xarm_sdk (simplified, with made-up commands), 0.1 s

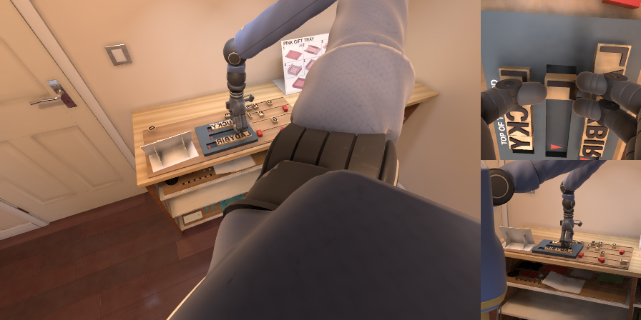R 493 -700 52, 1 -1 -100, -79 61 -1, 28, tips 0 -26 158, 15 25 160, -15 25 159. Base. Head -59 51. Camera 93 -75 708, 32 -53 -78, -86 -52 0
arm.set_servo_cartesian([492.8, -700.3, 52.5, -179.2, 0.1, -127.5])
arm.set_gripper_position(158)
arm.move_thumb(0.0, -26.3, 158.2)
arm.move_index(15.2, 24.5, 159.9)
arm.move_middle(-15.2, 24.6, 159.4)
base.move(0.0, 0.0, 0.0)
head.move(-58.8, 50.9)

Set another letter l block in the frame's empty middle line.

arm.set_servo_cartesian([489.8, -704.7, 50.5, -179.3, 0.1, -127.0])
arm.set_gripper_position(75)
arm.move_thumb(0.0, -23.8, 157.2)
arm.move_index(15.2, 22.6, 159.3)
arm.move_middle(-15.2, 22.5, 158.6)
base.move(0.1, 0.0, 0.0)
head.move(-58.7, 50.9)
